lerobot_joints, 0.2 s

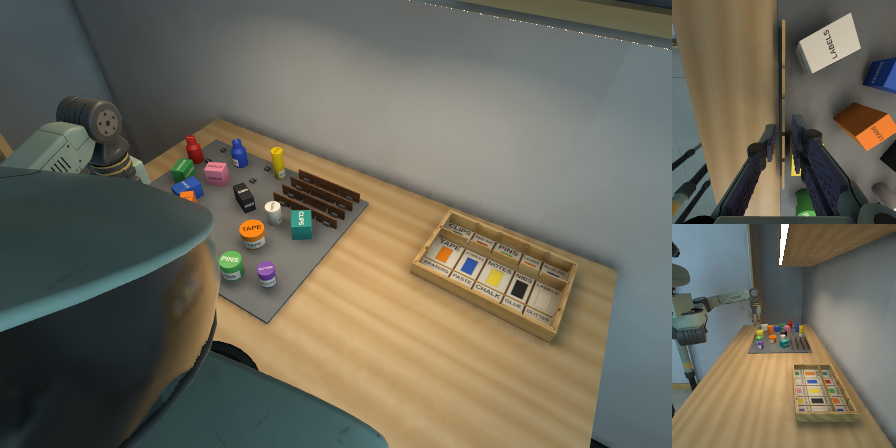R joints -102 101 79 97 77 100 -75, 538 404 86, 0 0 -100, 98 -20 0, 19. Torso joints 569. Base. Camera 143 -173 677, 65 25 -71, 35 -94 0
{"j1.pos": -101.9, "j2.pos": 101.1, "j3.pos": 78.6, "j4.pos": 96.6, "j5.pos": 77.3, "j6.pos": 99.9, "j7.pos": -75.2, "grip.pos": 16, "t1.pos": 568.8, "forward.pos": 0.0, "left.pos": 0.0, "turn_left.pos": 0.0}

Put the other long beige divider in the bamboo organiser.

{"j1.pos": -102.0, "j2.pos": 100.9, "j3.pos": 79.0, "j4.pos": 96.9, "j5.pos": 77.9, "j6.pos": 99.4, "j7.pos": -75.2, "grip.pos": 16, "t1.pos": 568.8, "forward.pos": -0.1, "left.pos": 0.0, "turn_left.pos": 0.0}
